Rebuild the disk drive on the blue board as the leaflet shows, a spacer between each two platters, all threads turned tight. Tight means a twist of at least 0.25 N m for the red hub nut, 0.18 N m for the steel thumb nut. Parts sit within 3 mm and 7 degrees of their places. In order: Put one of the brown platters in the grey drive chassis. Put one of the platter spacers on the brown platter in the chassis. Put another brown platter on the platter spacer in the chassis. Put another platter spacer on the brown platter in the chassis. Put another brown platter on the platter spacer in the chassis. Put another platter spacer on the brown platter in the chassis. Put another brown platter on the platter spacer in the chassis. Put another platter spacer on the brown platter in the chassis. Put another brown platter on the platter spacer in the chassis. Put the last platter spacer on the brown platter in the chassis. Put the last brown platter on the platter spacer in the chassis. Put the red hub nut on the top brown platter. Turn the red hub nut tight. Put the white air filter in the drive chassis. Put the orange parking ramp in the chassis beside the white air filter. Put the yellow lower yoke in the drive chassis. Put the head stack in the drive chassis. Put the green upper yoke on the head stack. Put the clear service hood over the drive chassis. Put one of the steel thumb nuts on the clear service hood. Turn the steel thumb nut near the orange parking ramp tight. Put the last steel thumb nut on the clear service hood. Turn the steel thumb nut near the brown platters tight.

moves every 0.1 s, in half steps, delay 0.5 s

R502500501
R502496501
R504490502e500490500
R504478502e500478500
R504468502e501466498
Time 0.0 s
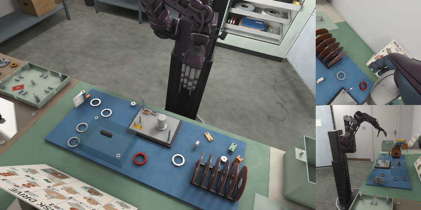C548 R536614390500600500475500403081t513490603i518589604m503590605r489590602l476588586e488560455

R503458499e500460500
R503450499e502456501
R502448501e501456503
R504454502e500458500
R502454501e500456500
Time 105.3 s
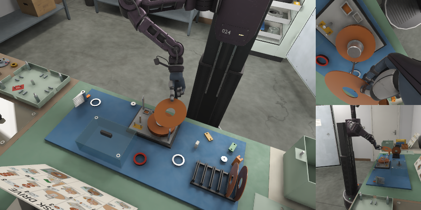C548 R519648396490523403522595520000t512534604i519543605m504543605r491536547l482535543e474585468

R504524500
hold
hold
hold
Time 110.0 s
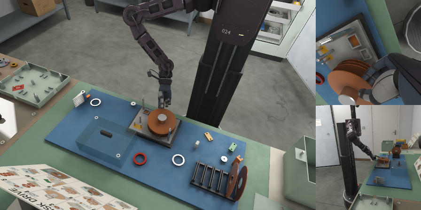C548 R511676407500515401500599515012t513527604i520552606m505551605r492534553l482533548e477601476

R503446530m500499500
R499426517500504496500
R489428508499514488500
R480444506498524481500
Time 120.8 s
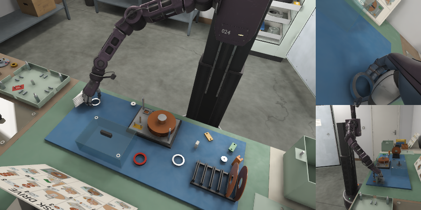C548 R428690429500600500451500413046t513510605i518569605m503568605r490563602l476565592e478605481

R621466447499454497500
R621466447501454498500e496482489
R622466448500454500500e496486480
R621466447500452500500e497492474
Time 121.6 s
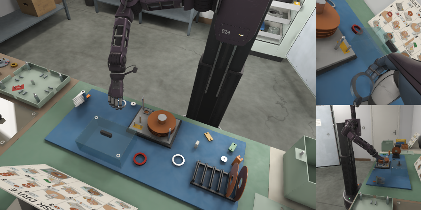C548 R466675412499600500502500400046t513510605i518569605m503568605r490563602l476565592e474589486

R603478456500460500500e505504443
R586488463501468498500e508506442
R558506477499478497500
R533522487498486499500
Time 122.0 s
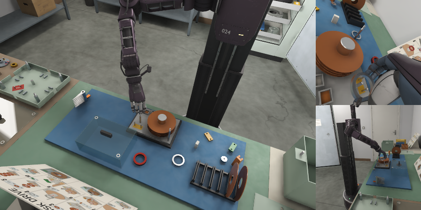C548 R490668401500600500535500406046t513510605i518569605m503568605r490563602l476565592e474588479

R515520496
hold
hold
hold
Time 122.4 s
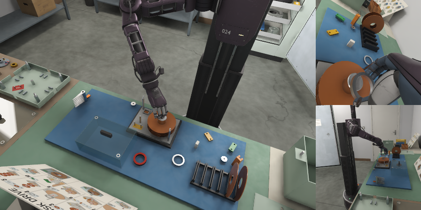C548 R509664393500600500558500419046t513510605i518569605m503568605r490563602l476565592e475589467

hold
hold
R502500501
hold
R502500501
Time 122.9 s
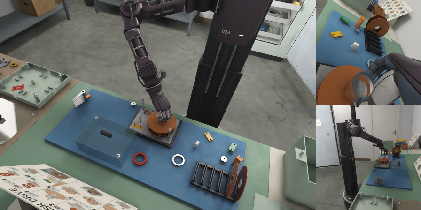C548 R512667392500600499561500421046t513510605i518569605m503568605r490563602l476565592e476592463

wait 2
R502508501499500502500t499513498i499495500m501494499
R502518501
R502526501501500503500
R503528499499500502500
R504532500
R502534501
R502522501
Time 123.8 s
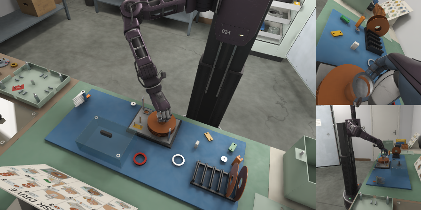C548 R511668392500600499561500421046t513510605i518569605m503568605r490563602l476565592e476592463

hold
hold
Rt501506500i500497500m500497500
Rt501500500i500499500m500499500
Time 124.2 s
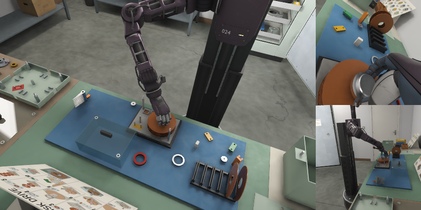C548 R511674392499600499561500421046t512511604i517570605m504569605r490563602l476565592e477595462

Rt500498500i500502500m500502500r500502500l500502500
Rt500496500i500505500m500505500r500505500l500505500
Rt500492500i500508500m500508500r500513500l500512499
Rt500492500i500508500m500509500
Rt500493500i500506500m500507500l501506499
Rt500498500i500499500m500505500
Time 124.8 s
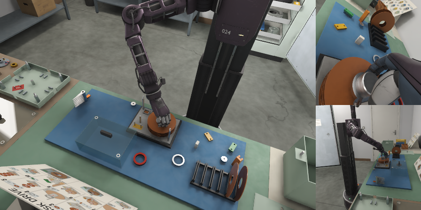C548 R511677392499600499561500421047t512510605i517570605m504569605r490563602l476565592e478596461

R504490500t500501500m500501500
R504468500t501505500i500498500m500498500
R503454499t501510500i500497500m500496500
R502454501t501513500i500495500m500494500
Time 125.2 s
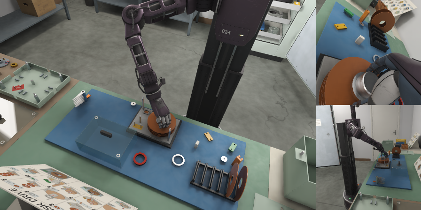C548 R511677392499600499561500421061t512503605i517577605m504575605r490574602l476576591e478596461

R502466501t500498500i500499500m500499500
Ri500502500m500501500
hold
Ri500501500
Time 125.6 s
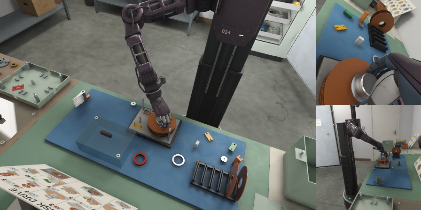C548 R512675392499600499561500421063t512502605i517577605m504578605r490576602l477577591e477595462

hold
Rt500499500i500501500
Rt500496500i501504500m500503500r500494499l500499500
Rt500492500i501508500m500507501r500476492l502484502
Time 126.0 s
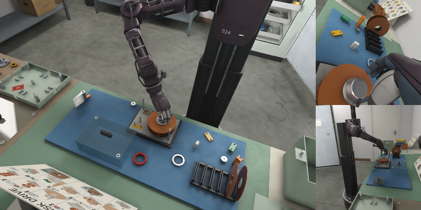C548 R511668392498600499561500421053t513508605i517574605m504574605r490576602l477577591e476592464

Rt500491499i502511499m501511500r501461474l505462492
Rt500491499i502507500m502511500r502465462l505457470
Rt500493499r502482463l503473459
Ri501502500r501495481l500494470
Rm500501500l500501488
Rr500500496l500501495
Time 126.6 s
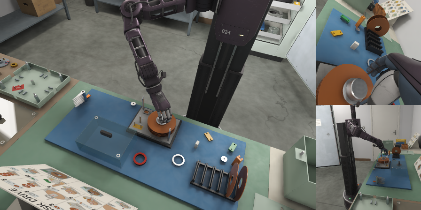C548 R511668392499600499561500421068t512499605i518580606m504579605r490568601l477573592e476592464

R516496490499496502500t500516502i500488501m500488500
R541490471496492503500t500517501i500485501e508498464
R568484446491486505500i500487501m500489500e517498437
R590480428488480506500t500509500i500489500m500488500
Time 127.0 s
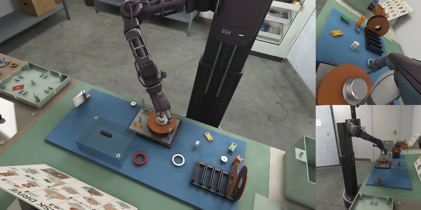C548 R511668392499600499561500421081t512490603i520587605m506589605r492534559l482532555e476592464

R601478418487478505500t500514500i500489500m500488500
R604476417486478507500t500516500i500490500m500488500
R603476418484478506500i500488500m500488500
R604476417484476506500t500510500i500487500m500488500
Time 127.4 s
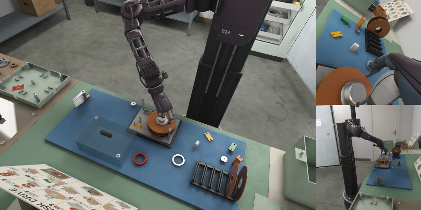C548 R515667389498600498563500423066t513501605i520578606m506580605r492533555l482533550e477592460

R603476418486476507500t500503500i500493500m500489500e569500411
R603476418486476507500t500503500i500494500m500494500e576494414
R604476417484478506500t500500499i499497499m500499499e582494421
R601478418485478504500t501507498i499494498m500497498
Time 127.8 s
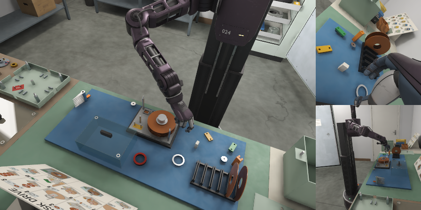C548 R534663373495599489574496433038t512516605i520565606m505567606r492533555l482533550e484594443

R594482423487478505500t500502500i500499500m500498500
R581488432487482505500t500506499i500497499m500496499
R559504446489488504500t501512496i499494498m499494498r500500498l501500498
R531522462495492502500t500499500i500502500m500501500r500500501l501500500
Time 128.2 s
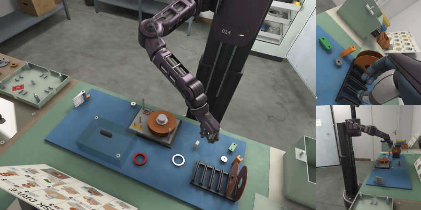C548 R555658355494597478585494447018t513524605i520554606m505554606r492533555l482533550e498594424

R511526477497496501500r500500501
R502516490t499492503
R500504500497500501500m500501501l500500501
hold
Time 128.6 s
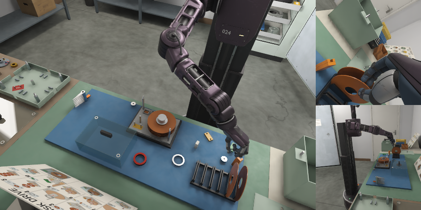C548 R574655339495595468592492461011t513528604i520550605m505552605r492533555l482533550e517596412

hold
R500516496
R497532492
R497536492
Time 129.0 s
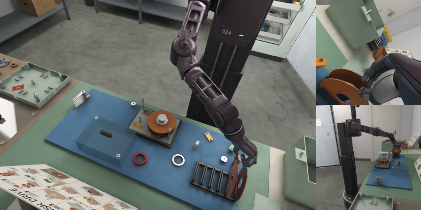C548 R578659333495594466593492465011t513528604i520552605m505552605r492533556l482533550e526601409

R497528492
R500518496
hold
hold
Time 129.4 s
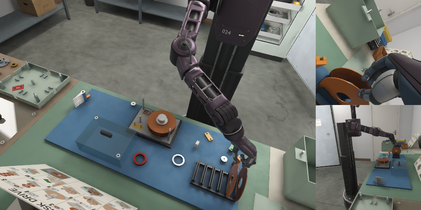C548 R578660333495594465593492465013t512526605i520552605m505552605r492533556l482533550e526601409

hold
Rt500506500i500496500m500495500
hold
Rt500506500i500496500m500495500
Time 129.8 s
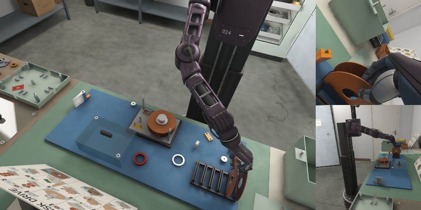C548 R577666331495594465593492465013t512526605i520552605m505552605r492533556l482533550e531606410

Rt500506500i500496500m500495500
Rt500505500i500496500m500495500
Ri500495500m500495500
Rt500501499i500495500m500500499
Rt501512496i499497499m499495497r500500499l500500499
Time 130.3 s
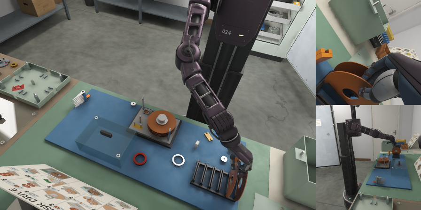C548 R577666331495594465593492465007t512530605i520550605m505549605r492533556l482533550e531606410

Rt502522491i498494497m499491495r500500497l500500498
Rt503528486i497491494m499488493
Rt503525488i497489495m499487493l501500498
Ri497488494r500500498l501500498
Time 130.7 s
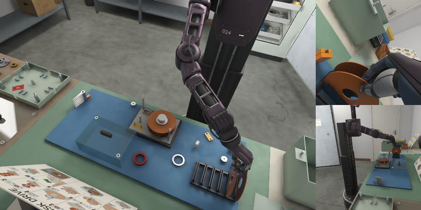C548 R577666331495594465593492465000t512533606i520546606m505545606r492533556l482533550e531606410

Rr500500498
Ri498488495r500500498l500500498
hold
R502480501i498489495r500500498l500500498
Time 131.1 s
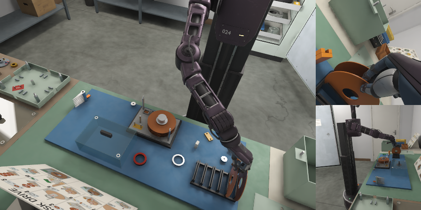C548 R577666331495594465593492465000t512536605i520545606m505545606r492533554l482533549e531606410

R502448501
R494424508496498505500e456444495
R483420523489490510500m497486492r500501498l500501499e437434501
R469438543482482520500
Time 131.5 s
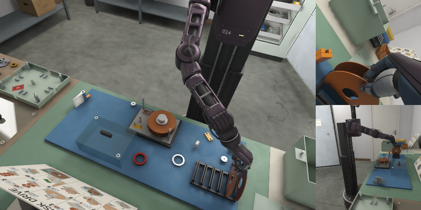C548 R577666331495594465593492465000t513536605i519545605m507545606r492533551l483533546e531606410

R453460562475474530500
R442480574469466536500
R435494580469462538500m501488493r500501499l500501499
R434500582470460544500
